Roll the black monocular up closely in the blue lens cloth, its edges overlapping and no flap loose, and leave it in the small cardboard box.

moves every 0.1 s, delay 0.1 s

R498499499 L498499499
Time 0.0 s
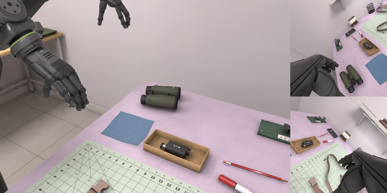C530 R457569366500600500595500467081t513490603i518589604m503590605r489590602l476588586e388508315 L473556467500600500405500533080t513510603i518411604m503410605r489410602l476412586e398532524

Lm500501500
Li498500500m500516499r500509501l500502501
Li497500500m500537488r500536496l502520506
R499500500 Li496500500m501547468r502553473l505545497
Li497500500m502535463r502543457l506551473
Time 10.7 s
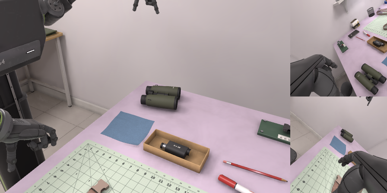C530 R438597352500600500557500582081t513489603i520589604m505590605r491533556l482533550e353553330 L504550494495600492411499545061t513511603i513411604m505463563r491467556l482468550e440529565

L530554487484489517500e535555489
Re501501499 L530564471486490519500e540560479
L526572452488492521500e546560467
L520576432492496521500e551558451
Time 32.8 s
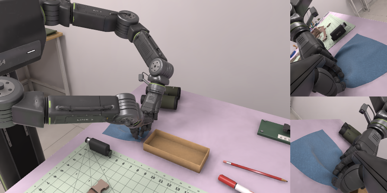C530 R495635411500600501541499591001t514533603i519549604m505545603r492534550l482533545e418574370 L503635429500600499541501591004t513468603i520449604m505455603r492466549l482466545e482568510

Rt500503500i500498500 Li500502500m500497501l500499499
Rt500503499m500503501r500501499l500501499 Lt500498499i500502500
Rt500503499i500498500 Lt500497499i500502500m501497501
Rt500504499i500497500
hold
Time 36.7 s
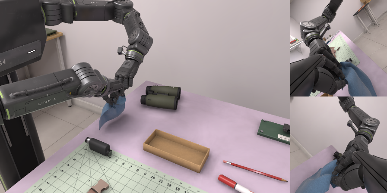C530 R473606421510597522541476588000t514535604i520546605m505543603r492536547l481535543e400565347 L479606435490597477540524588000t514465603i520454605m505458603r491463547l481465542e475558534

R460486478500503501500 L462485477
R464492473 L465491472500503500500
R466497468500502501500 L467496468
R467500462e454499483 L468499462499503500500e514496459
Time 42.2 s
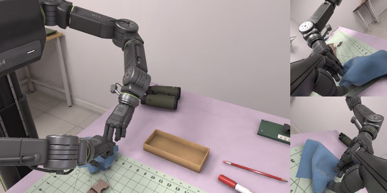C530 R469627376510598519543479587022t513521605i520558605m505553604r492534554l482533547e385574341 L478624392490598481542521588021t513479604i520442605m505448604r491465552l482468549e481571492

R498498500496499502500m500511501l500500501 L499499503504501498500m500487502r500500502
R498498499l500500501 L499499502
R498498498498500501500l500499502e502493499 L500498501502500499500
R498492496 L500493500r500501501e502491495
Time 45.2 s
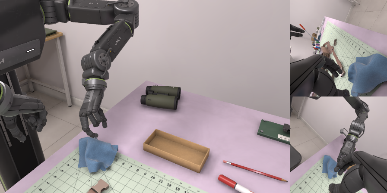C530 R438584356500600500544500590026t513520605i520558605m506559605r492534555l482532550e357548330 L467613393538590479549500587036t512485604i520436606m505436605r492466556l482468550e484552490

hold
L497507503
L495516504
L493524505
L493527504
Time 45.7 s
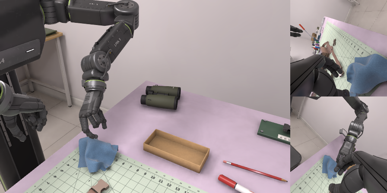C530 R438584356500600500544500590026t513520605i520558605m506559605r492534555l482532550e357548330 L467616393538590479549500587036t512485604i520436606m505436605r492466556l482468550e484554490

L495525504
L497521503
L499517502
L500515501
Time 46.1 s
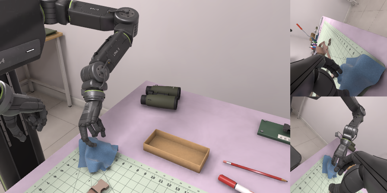C530 R438584356500600500544500590026t513520605i520558605m506559605r492534555l482532550e357548330 L465625394538590479549500587036t512485604i520436606m505436605r492466556l482468550e483561490

L500513501
L500510501
L499508502
L499505502
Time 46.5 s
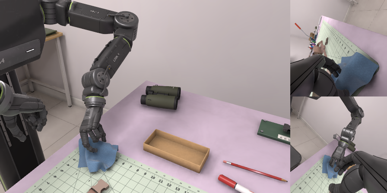C530 R438584356500600500544500590026t513520605i520558605m506559605r492534555l482532550e357548330 L465629394538590479549500587036t512485604i520436606m505436605r492466556l482468550e482565490

hold
L500500501
hold
Lt500495500i500506500m500506500
Lt500490500m500510500
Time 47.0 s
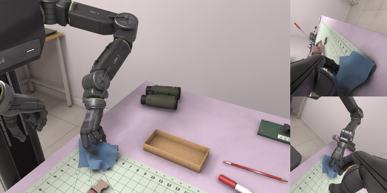C530 R438584356500600500544500590026t513520605i520558605m506559605r492534555l482532550e357548330 L465631394538590479549500587036t512485604i520436606m505436605r492466556l482468550e482566490

Lt500496500i500506500m500505500
Lt500496500i500506500m500505500
Lt500496500
hold
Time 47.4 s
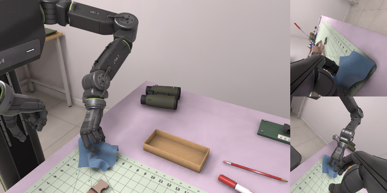C530 R438584356500600500544500590026t513520605i520558605m506559605r492534555l482532550e357548330 L465631394538590479549500587024t512480605i520444606m505443606r492466556l482468550e482566490

Lt501495499i500504499m500504499
Lt501488497i499508498m500507497r500500498l500499499
Lt502482495i499510497m500510496l501500498
Lr500500497l501500498
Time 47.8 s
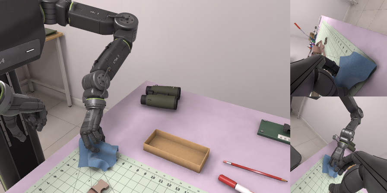C530 R438584356500600500544500590026t513520605i520558605m506559605r492534555l482532550e357548330 L465631394538590479549500587022t513480605i520445606m506445606r492466555l482467549e482566490

Lm499509497l501500498
Lr500500498l500500498
Lr500500498l500500498
Lr500500498l500500498
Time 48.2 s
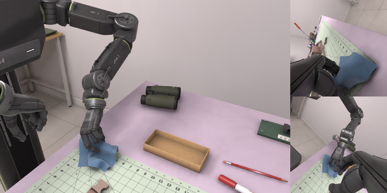C530 R438584356500600500544500590026t513520605i520558605m506559605r492534555l482532550e357548330 L465631394538590479549500587022t513480605i520446606m505445606r492466552l483467547e482566490

Lr500500498
Lr500500498l500499498
L499498501r500499498
L499495501
L499489501r500499499l500499499
L500484502r500499499
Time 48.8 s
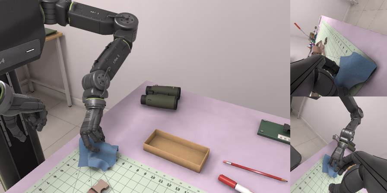C530 R438584356500600500544500590026t513520605i520558605m506559605r492534555l482532550e357548330 L465630394538590479549500587022t513480605i520446606m505445606r492466549l482466544e482565490

L500479502
L500476502r500499499l500499499
L504472502e503478501
L512468504e504470506
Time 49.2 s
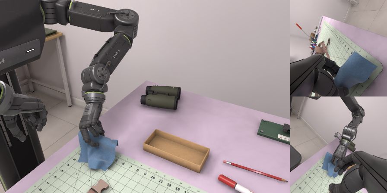C530 R438584356500600500544500590026t513520605i520558605m506559605r492534555l482532550e357548330 L465624394538590479549500587022t513480605i520446606m505445606r492465548l482465543e483561491

L524466506r499499499
L534468508
L540474510
L541482510
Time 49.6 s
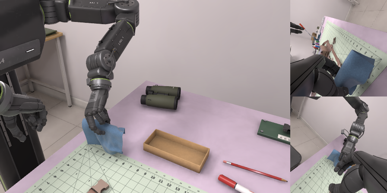C530 R438584356500600500544500590026t513520605i520558605m506559605r492534555l482532550e357548330 L472613396538590479549500587022t513480605i520446606m505445606r491464547l482465542e484551494

L541489510
L541493510
L541494510500501500500
L541495511
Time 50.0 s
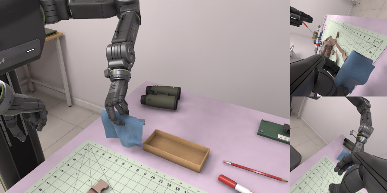C530 R438584356500600500544500590026t513520605i520558605m506559605r492534555l482532550e357548330 L487608399538590479549500587022t513480605i520446606m505445606r491464547l482465542e484546498

L542496511
L541498510500501499500
L542499510
L543499509
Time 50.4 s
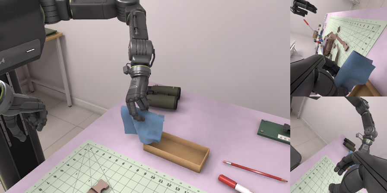C530 R438584356500600500544500590026t513520605i520558605m506559605r492534555l482532550e357548330 L502607402537590478550500587022t513480605i520446606m505445606r491464547l482465542e484549501

L545500509
L546500509
L546501509
L543501509e500510480
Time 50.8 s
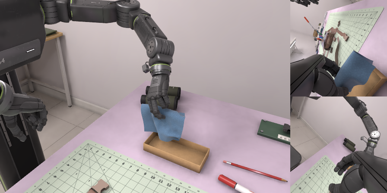C530 R438584356500600500544500590026t513520605i520558605m506559605r492534555l482532550e357548330 L518607405538590478551500586022t513480605i520446606m505445606r491464547l482465542e484554500

L537502508e498508481
L528502507e499507481
L518504506e499505486
L509507505
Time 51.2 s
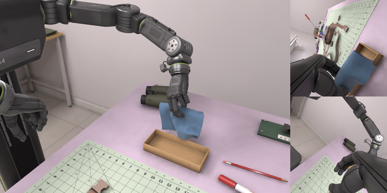C530 R438584356500600500544500590026t513520605i520558605m506559605r492534555l482532550e357548330 L532608408538590478551500586022t513480605i520446606m505445606r491464547l482465542e484557494

L504510504
R499499501 L501513503
L500514503
L499512503
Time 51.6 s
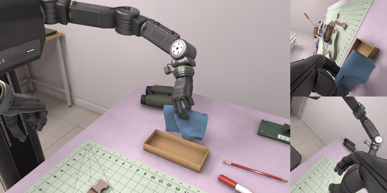C530 R438584356500600500544500590026t513520605i520558605m506559605r492534555l482532550e356548330 L534612409538590478550500586022t513480605i520446606m505445606r491464547l482465542e484559493

L499508502
hold
hold
hold
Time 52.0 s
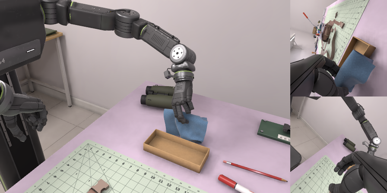C530 R438584356500600500544500590026t513520605i520558605m506559605r492534555l482532550e356548330 L535615409538590478550500586022t513480605i520446606m505445606r491464547l482465542e483561492

L498501501
L497503500
L496506498
L495508495
L492509490
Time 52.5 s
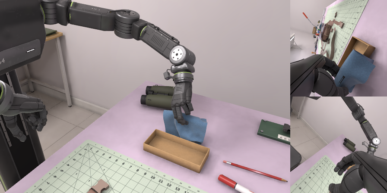C530 R438584356500600500544500590026t513520605i520558605m506559605r492534555l482532550e356548330 L534617409538590478550500586022t513480605i520446606m505445606r491464547l482465542e483562492

L490509485
L488508483
L489507484
L490506486
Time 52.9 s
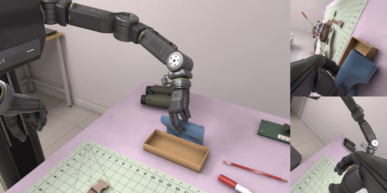C530 R438584356500600500544500590026t513520605i520558605m506559605r492534555l482532550e356548330 L532620404538590478550500586022t513480605i520446606m505445606r491464547l482465542e482564488

L491507488
L490510488
L489513486
L490514487
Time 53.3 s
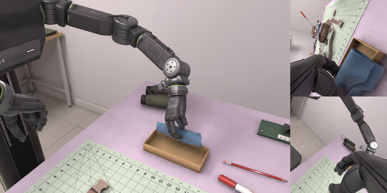C530 R438584356500600500544500590026t513520605i520558605m506559605r492534555l482532550e356548330 L528623399538590478550500586022t513480605i520446606m505445606r491464547l482465542e481566485

L491513488
L492511491
L493508492
L495505494
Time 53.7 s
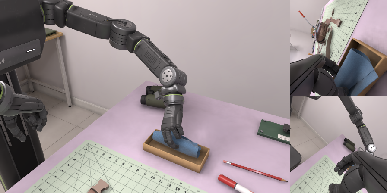C530 R438584356500600500544500590026t513520605i520558605m506559605r492534555l482532550e356548330 L526628394538590478550500586022t513480605i520446606m505445606r491464547l482465542e480569480

L495503496
L497501498
L497500499
hold
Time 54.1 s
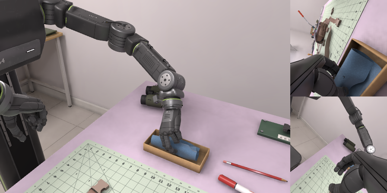C530 R438584356500600500544500590026t513520605i520558605m506559605r492534555l482532550e356548330 L524630392538590478550500586022t513480605i520446606m505445606r491464547l482465542e479570478

hold
hold
L499499502
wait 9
Lt501485496i499507498m500506497r500500501l500500501
Lt500493498i499500499m500500499r501502503l501501503
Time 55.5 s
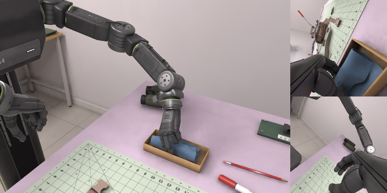C530 R438584356500600500544500590026t513520605i520558605m506559605r492534555l482532550e356548330 L524630392538590478550500586022t513480605i520446606m505445606r491464547l482465542e479570478

Lt500500499i500495500m500495500r500502507l501503505
Lt500502500i500495500m500495500r500502507l500501504
Lt500503500i500496500m500496500l500501502
Lm500497500l500500501
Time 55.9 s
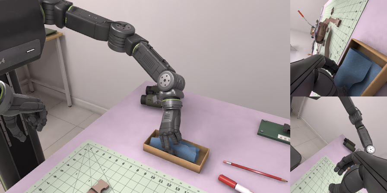C530 R438584356500600500544500590026t513520605i520558605m506559605r492534555l482532550e356548330 L524630392538590478550500586026t512480604i520441606m505441605r491466553l482467547e479570478

Lt500501500m500497500r500500501l500500501
Ll500500501
L499497501502500499500m500499500l500500501e500494495
L499494501504500498500m500501500l501500501
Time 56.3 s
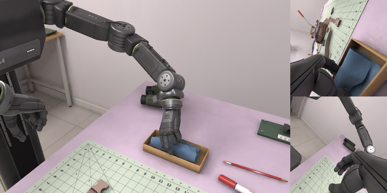C530 R438584356500600500544500590026t513520605i520558605m506559605r492534555l482532550e356548330 L524630392538590478550500586031t512482604i520439605m505438605r491467555l482467548e479570478

L499491501507500496500l501500501
L499489502509500495500t500502500i500498500m500499500
L500489504509500495500t500505500i500495500m500495500l500500501
L501491506508500495500
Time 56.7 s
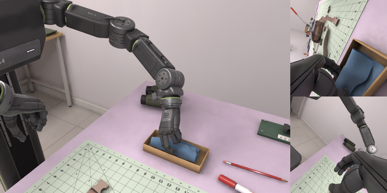C530 R438584356500600500544500590026t513520605i520558605m506559605r492534555l482532550e356548330 L524628392542590486550490586032t512483604i520438605m505438605r491467555l482467549e479565476

L503493509507500496500m500497500
L504495511506500496500
L505496511
L505497511
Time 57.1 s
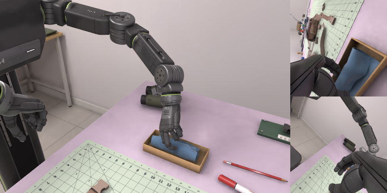C530 R438584356500600500544500590026t513520605i520558605m506559605r492534555l482532550e356548330 L526626395547588493549480585040t512487604i520434605m505434605r491467555l482467550e480561476

L504497509
L503497508
L502492506499500501500
L501485505497500502500
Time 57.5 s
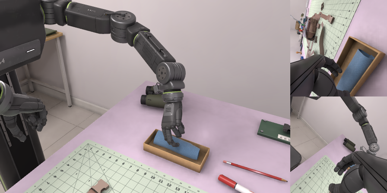C530 R438584356500600500544500590026t513520605i520558605m506559605r492534555l482532550e356548330 L528625397547588494549480585040t512487604i520434605m505434605r491467555l482467550e481561478

L500480503496500502500
L499480503495500503500
L499485503e502494503
hold
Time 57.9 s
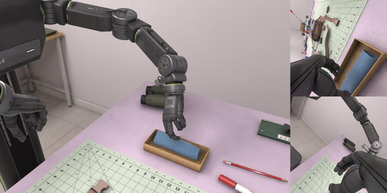C530 R438584356500600500544500590026t513520605i520558605m506559605r492534555l482532550e356548330 L528619398545589490550485585040t512487604i520434605m505434605r491467555l482467550e482559481

hold
hold
L495495505499500501500
L491491510499500502500
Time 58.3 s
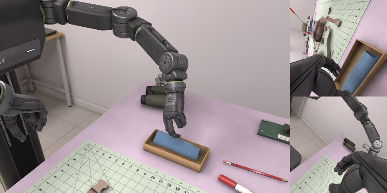C530 R438584356500600500544500590026t513520605i520558605m506559605r492534555l482532550e356548330 L528618398544589489550486585040t512487604i520434605m505434605r491467555l482467550e482557482

L484484518499499504500
L479479524500499506500
L473473530499499508500
L469470535499500509500e503480544
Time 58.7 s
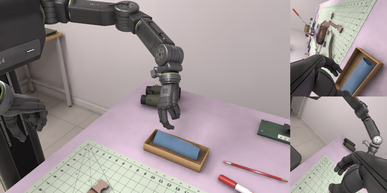C530 R438584356500600500544500590026t513520605i520558605m506559605r492534555l482532550e356548330 L522612404540591489550489586040t512487604i520434605m505434605r491467555l482467550e484554490

L467468537499500510500
L467468537500500510500
L468470535500500509500
L471473531500500508500
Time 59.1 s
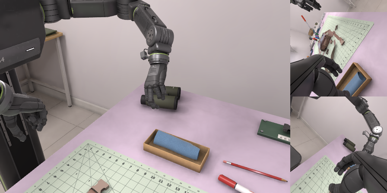C530 R438584356500600500544500590026t513520605i520558605m506559605r492534555l482532550e356547330 L511601416530595487550496586040t512487604i520434605m505434605r491467555l482467550e484547506

L478479524500500507500
L485485517500500505500
L492491510
L496496505500500502500
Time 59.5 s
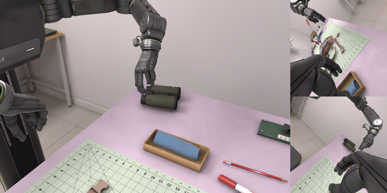C530 R438584356500600500544500590026t513520605i520558605m506559605r492534555l482532550e357548330 L503595424524596487550499587040t512487604i520434605m505434605r491467555l482467550e482544517

L498499502
hold
hold
hold
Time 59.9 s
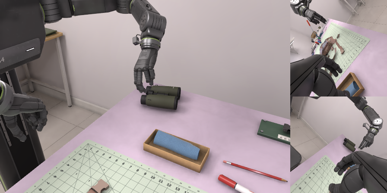C530 R438584356500600500544500590026t513520605i520558605m506559605r492534555l482532550e357548330 L503594424522597487550500587040t512487604i520434605m505434605r491467555l482467550e482544518

hold
hold
hold
hold
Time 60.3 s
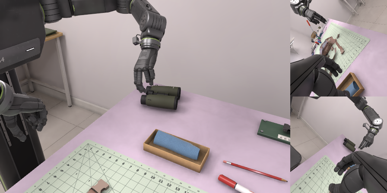C530 R438584356500600500544500590026t513520605i520558605m506559605r492534555l482532550e357548330 L503594424522597487550500587040t512487604i520434605m505434605r491467555l482467550e482544518

hold
hold
hold
hold
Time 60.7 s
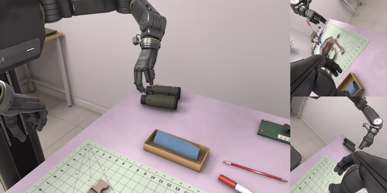C530 R438584356500600500544500590026t513520605i520558605m506559605r492534555l482532550e357548330 L503594424522597487550500587040t512487604i520434605m505434605r491467555l482467550e482544518

done
